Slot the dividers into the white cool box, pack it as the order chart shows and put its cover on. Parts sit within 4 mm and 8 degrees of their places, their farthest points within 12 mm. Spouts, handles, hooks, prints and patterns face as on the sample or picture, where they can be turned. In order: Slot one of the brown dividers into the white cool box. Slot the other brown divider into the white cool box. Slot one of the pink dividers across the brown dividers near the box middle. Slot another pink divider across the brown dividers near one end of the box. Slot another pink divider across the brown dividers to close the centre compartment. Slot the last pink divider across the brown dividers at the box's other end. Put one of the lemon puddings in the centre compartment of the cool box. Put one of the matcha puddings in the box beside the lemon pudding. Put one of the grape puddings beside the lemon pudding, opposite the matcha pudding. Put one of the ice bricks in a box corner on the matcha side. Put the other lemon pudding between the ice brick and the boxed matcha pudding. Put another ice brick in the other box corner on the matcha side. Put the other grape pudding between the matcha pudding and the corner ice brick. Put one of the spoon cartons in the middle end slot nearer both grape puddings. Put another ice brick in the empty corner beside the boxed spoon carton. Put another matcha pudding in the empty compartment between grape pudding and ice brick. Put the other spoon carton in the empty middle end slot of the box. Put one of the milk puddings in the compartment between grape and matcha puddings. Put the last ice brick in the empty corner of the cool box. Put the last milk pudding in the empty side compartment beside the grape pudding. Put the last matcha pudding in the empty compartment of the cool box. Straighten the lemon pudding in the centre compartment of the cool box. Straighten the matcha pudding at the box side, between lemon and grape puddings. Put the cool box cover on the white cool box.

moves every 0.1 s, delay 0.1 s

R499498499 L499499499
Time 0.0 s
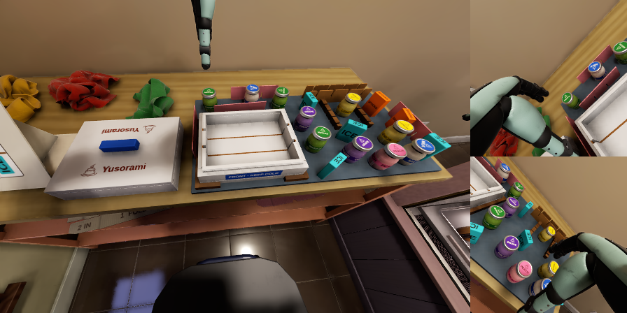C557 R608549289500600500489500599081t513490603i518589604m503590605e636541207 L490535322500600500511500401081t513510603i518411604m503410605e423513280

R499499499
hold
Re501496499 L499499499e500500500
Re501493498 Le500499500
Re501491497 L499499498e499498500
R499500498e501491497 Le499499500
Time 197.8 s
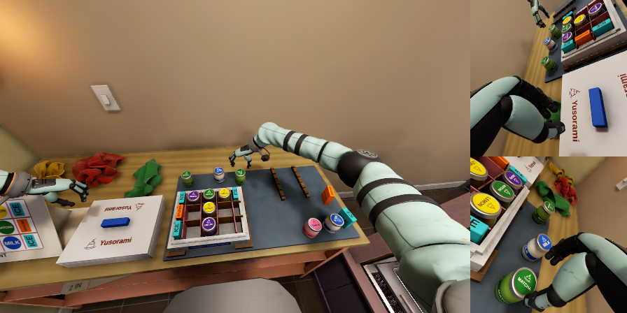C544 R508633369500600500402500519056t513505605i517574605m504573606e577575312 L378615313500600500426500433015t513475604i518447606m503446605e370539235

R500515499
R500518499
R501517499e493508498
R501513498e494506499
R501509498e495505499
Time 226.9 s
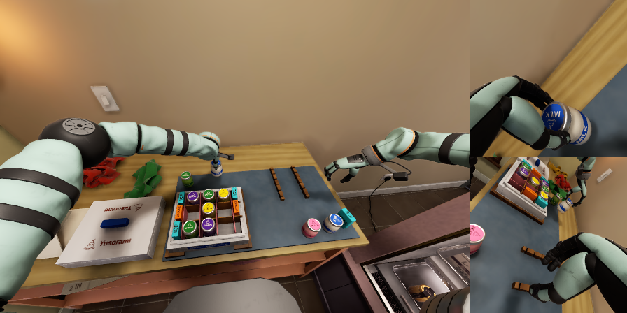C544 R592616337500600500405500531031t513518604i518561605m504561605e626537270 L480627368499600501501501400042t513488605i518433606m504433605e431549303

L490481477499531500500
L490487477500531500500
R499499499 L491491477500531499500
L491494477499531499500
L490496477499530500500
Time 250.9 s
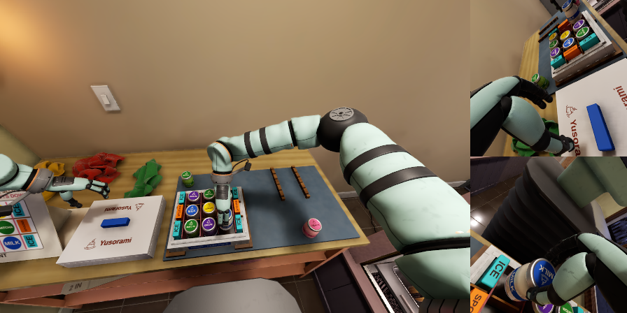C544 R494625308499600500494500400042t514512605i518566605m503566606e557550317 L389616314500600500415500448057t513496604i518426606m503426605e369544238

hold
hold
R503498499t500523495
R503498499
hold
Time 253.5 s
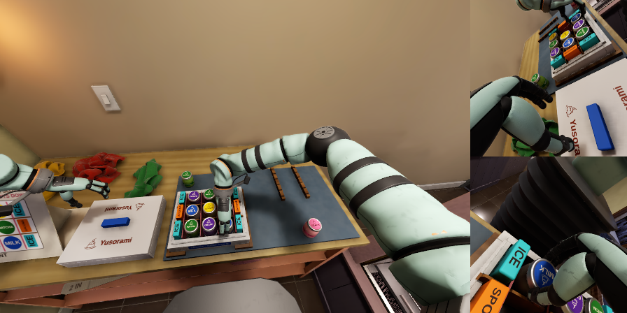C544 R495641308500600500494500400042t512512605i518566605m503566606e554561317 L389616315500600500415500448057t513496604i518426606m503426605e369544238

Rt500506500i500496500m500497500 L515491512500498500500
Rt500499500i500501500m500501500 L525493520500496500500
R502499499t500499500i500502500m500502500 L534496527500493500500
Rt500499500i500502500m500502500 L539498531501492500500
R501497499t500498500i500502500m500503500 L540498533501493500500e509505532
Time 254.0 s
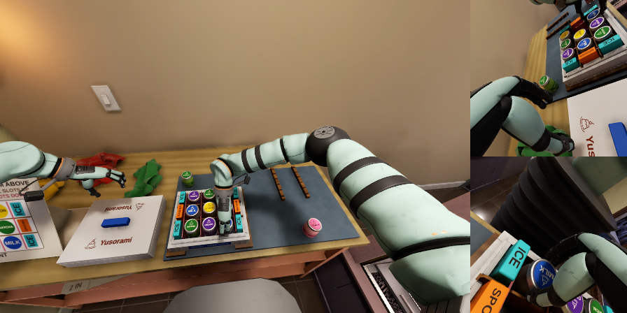C544 R495641308500600500494500400046t512509605i518567605m503568606e554561317 L401614325500600499419500441057t513496604i518426606m503426605e370546245

R501489499t500495500i500505500m500506500 L541498533501493500500e513502536
R502480499500501501500t500495500i500506500e503485501 L541498533501492501500
R506469500500503501500e511477501 L541498533500492501500
R511460501500505500500m501501500e520474500 L541498533501492500500
R522460505500511500500t501500500e532476499 L542501533501492500500
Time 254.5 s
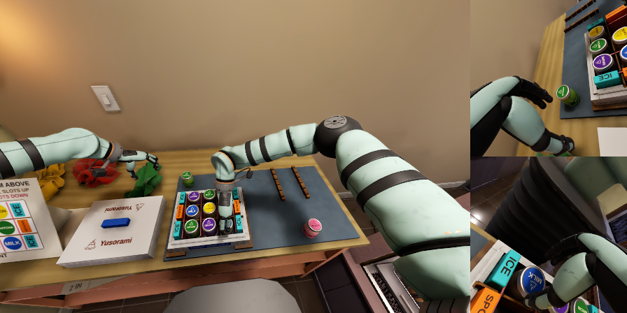C544 R496631308499600500491500400057t512504605i518574605m503574606e557555317 L423615344500600499428499430057t513496604i518426606m503426605e377547264

R533464508499517500500 L541504533501493500500
R542474511499521500500 L539512531501493500500
R547483513499524500500 L535520528501493500500
R549491513499525500500 L526529521501495500500
R549495512500526499500 L516535512501497500500
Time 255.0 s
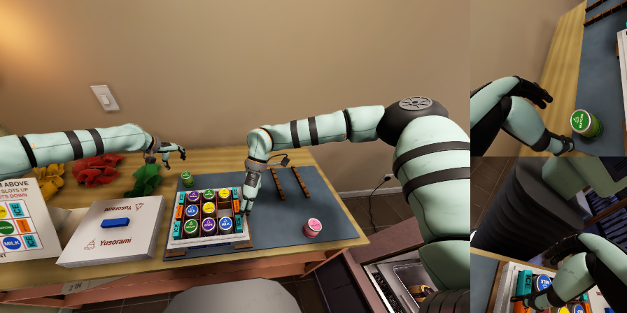C544 R516616314499600500455499411057t513504605i518574605m504574606e582543312 L443621362500600499438500422057t513496604i518426606m503426605e392550283

R548498512500526499500 L507529505501498500500
R548499513499526500500 L502520501
R548499513499526500500 L500510499
R548499513500526499500
R549499513500526499500
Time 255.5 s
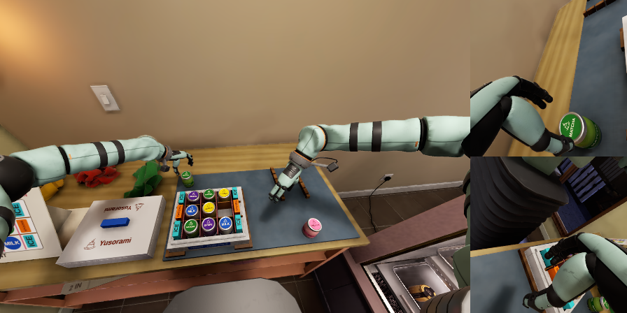C544 R546616323499600500414499448057t513504605i518574605m504574606e613541293 L446633364501600500440500420057t513496604i518426606m503426605e398559289

R549499513500526499500
R548499514500526500500
R547499514500526500500
R547499513500526499500e513495476
R547498512500525499500e510494479
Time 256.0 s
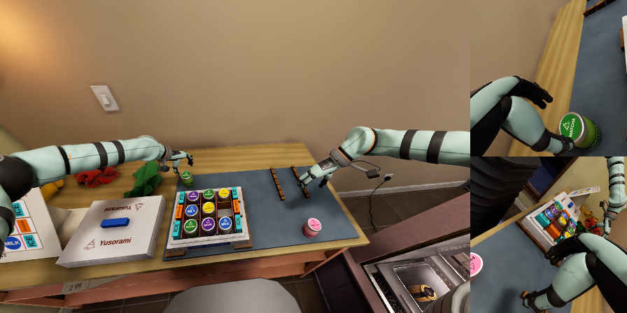C544 R570616331499600499400499491057t513504605i518574605m504574606e623541279 L445633365500600500440500420057t513496604i518426606m503426605e397559289

R544498512500524499500
R539499511500521499500
R529499508501516500500
R518498504501511500500
R508498501 L499499499
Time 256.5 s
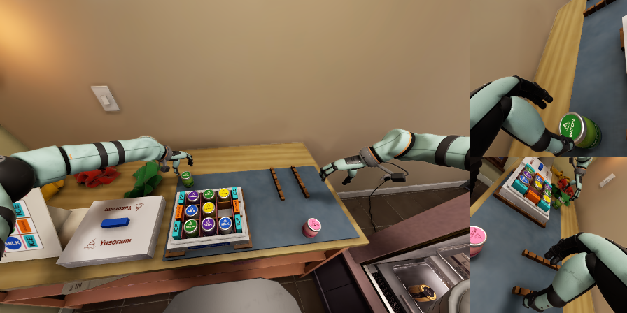C544 R591617337499600500405499530057t513504605i518574605m504574606e627539270 L445634365500600500440500420057t513496604i518426606m503426605e397559289

R502498500500501499500
hold
hold
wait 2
R498499498
R496498498 L499498498
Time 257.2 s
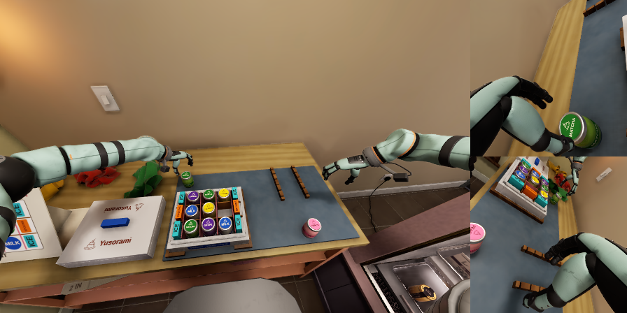C544 R593616338500600500405500532057t513504605i518574605m504574606e628539269 L445634365500600500440500420057t513496604i518426606m503426605e398559289

hold
R498498499
hold
hold
L499504499
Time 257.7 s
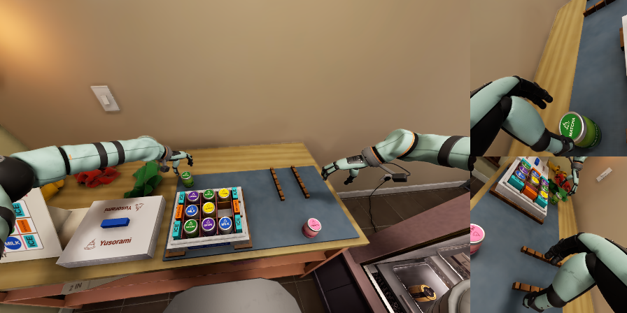C544 R592616337500600500405500532057t513504605i518574605m504574606e628539269 L445634365500600500440500420057t513496604i518426606m503426605e397559289

L499510499
L500515499500500501500
L500518499
L500516499
L500512498
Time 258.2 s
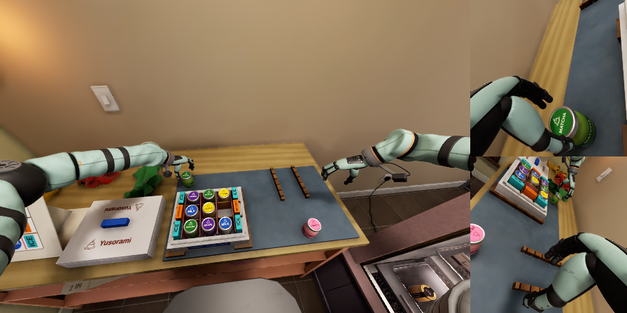C544 R592616337500600500405500532057t513504605i518574605m504574606e628539269 L445641365499600500440499420057t513496604i518426606m503426605e399564289

L499509498
L499507498
hold
hold
hold
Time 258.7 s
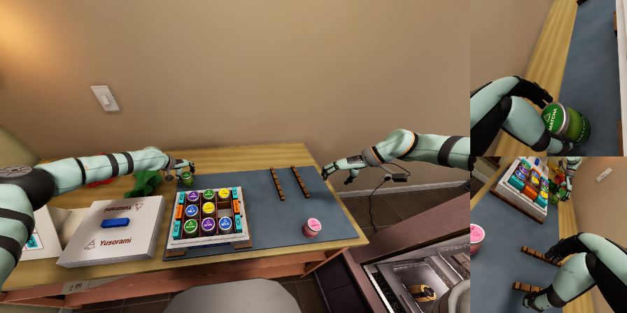C544 R592616337500600500405500532057t513504605i518574605m504574606e628539269 L445646365499600500440500420057t513496604i518426606m503426605e400567290

Lt500495500i500504500m501505500
hold
Lt500495500i500504500m500505500
Lt500495500i500504500m500505500
Lt499495500i500505500m500505500
Li500505500m500499500
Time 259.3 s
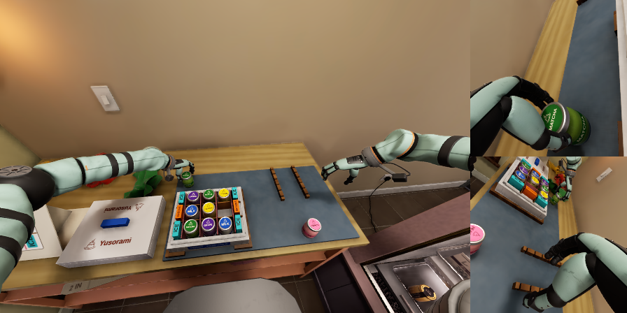C544 R592616337500600500405500532057t513504605i518574605m504574606e628539269 L445646365499600500440500420046t513490605i518431606m503432605e400567290

Lt500501500i500505500
Lt500493499m500503499
L499499499t501484497i499509498m500507499
Lt502477496i499513498m500509499
L500495499i499513497m500507499
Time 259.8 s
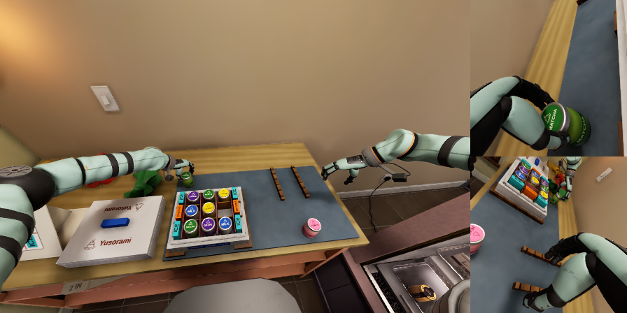C544 R592616337500600500405500532057t513504605i518574605m504574606e628539269 L445646365499600500440500420042t513488604i518434605m503433605e400567290

L500488499t501477495i499515497m500509498e500491502
L500477498
L502465496
L508457491500499500500
L516455484
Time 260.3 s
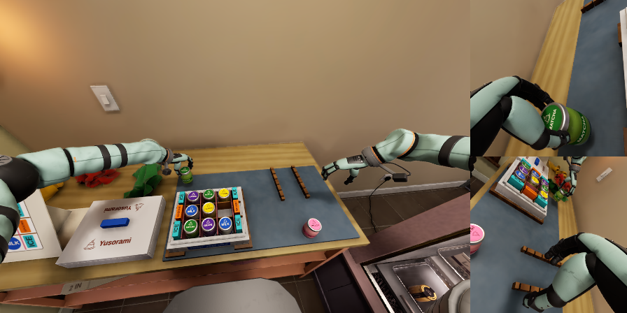C544 R592616337500600500405500532057t513504605i518574605m504574606e628539269 L446634364499600500440500420041t513488604i518434605m503433605e398560289

L524461477
L531470471499499499500e503469499
L536480467499498499500
L538488464
L539493463500499500500
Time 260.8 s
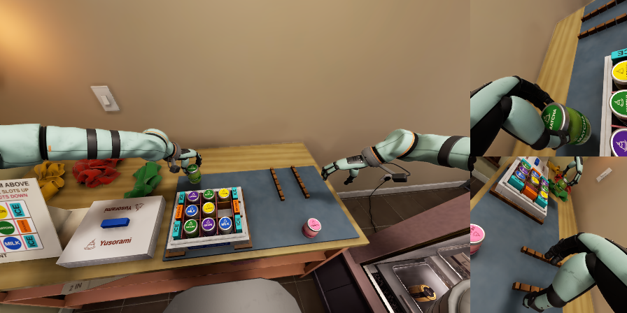C544 R592617337500600500405500532057t513504605i518574605m504574606e628539269 L462619350500600500442500419041t513487604i518434605m503433605e398543288

L539496463500498500500
L538498464
L539498464499499499500
L536501465499498499500
L532507469
